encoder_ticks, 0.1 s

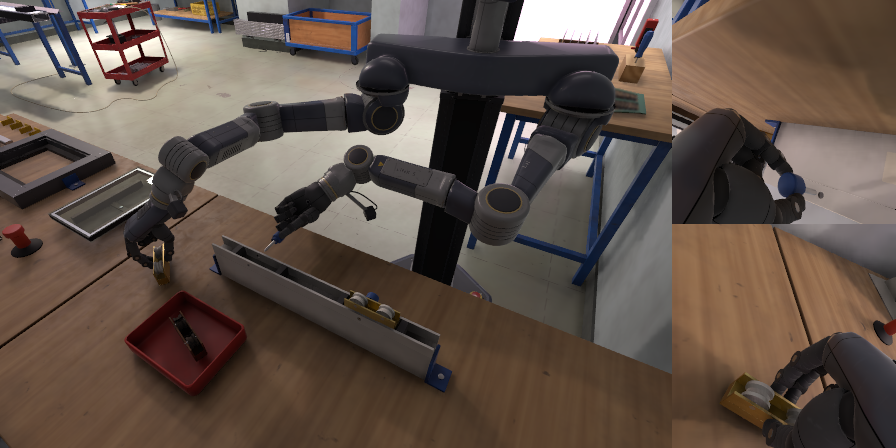R joints 67 86 -78 64 55 -73 47, 565 -572 36, 0 0 -100, 65 -76 0, 17, tips 15 31 124, 23 63 125, 6 63 125, -10 40 63, -21 39 57. L joints -29 78 -84 72 14 -63 -55, 461 -327 81, 97 -24 4, 14 69 71, 7, tips 16 -32 124, 16 -63 125, 7 -45 63, -10 -43 56, -22 -42 51. Torso joints 416. Base. Camera 934 -25 575, -71 -27 -65, -33 94 -2
2807,3032,1164,2775,2670,1215,2587,17,15,31,124,23,63,125,6,63,125,-10,40,63,-21,39,57,1714,2931,1097,2869,2205,1333,1422,7,16,-32,124,16,-63,125,7,-45,63,-10,-43,56,-22,-42,51,416,0,0,2048

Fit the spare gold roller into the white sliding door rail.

2807,3051,1184,2773,2689,1198,2558,2,17,46,119,23,54,123,6,55,122,-10,40,60,-20,40,55,1715,2931,1097,2870,2204,1333,1422,0,17,-48,119,18,-46,119,7,-44,64,-10,-42,56,-21,-42,51,417,0,0,2048
